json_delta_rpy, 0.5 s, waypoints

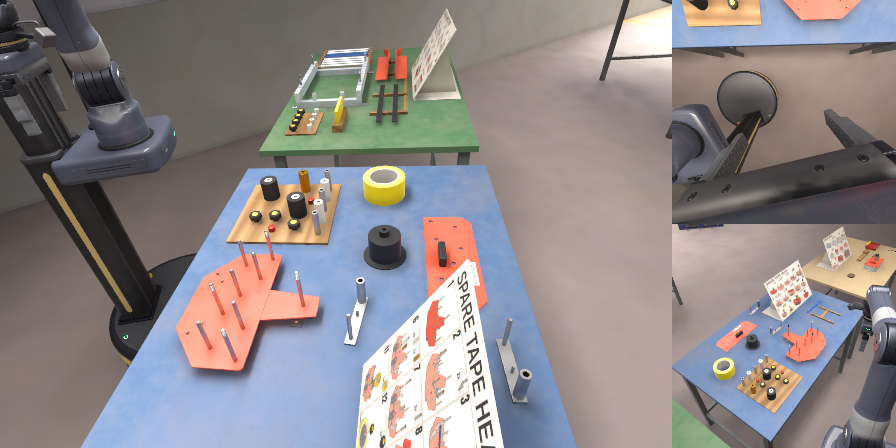R 112 -402 377, 0 0 -100, 0 -100 0, 110. Base. Camera 588 -1209 625, 5 79 -61, 99 -14 -9

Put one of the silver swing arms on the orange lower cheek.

{"arm": {"position": {"x": 0.9, "y": -1.1, "z": 0.1}, "rotation": {"roll": 0.2, "pitch": 0.1, "yaw": 0.0}}, "base": {"forward": 42.2, "left": -124.1, "turn_left": 2.2}}
